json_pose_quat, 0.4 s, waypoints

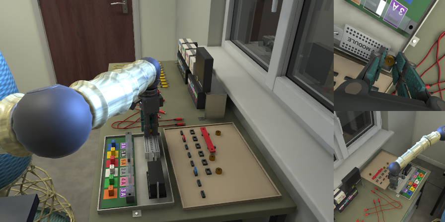R 596 186 54, -1 0 -100, -51 86 1, 25. Base. Camera 804 -604 620, -15 84 -51, 98 18 0
{"arm": {"position": [0.596, 0.186, 0.054], "rotation": [0.003, 0.262, -0.965, -0.003], "gripper": 0.025}, "base": [0.000, 0.000, 0.000]}

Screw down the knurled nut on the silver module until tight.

{"arm": {"position": [0.596, 0.187, 0.054], "rotation": [0.003, 0.518, -0.855, -0.003], "gripper": 0.001}}
